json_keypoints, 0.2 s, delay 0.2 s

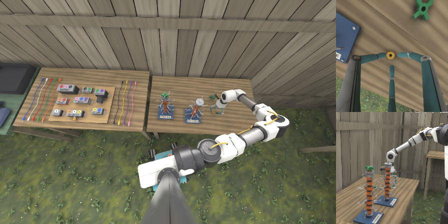R 358 -571 41, 0 0 -100, -26 -96 0, 42, tips 0 -27 199, 24 14 199, -24 14 199. Base. Camera 46 -28 1164, 35 -9 -93, -27 -96 -1
{"arm": {"points": [358.2, -570.8, 161.4, 366.3, -540.5, 41.5, 349.8, -600.6, 41.3], "thumb": [0.0, -27.3, 199.3], "index": [24.2, 14.0, 199.3], "middle": [-23.7, 13.9, 199.2]}, "base": [0.0, 0.0, 0.000]}

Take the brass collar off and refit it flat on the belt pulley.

{"arm": {"points": [357.0, -566.4, 129.2, 363.6, -541.3, 9.2, 350.1, -590.9, 9.1], "thumb": [0.0, -19.3, 199.3], "index": [17.2, 10.0, 199.3], "middle": [-16.7, 9.9, 199.2]}, "base": [-0.1, 0.1, 0.000]}
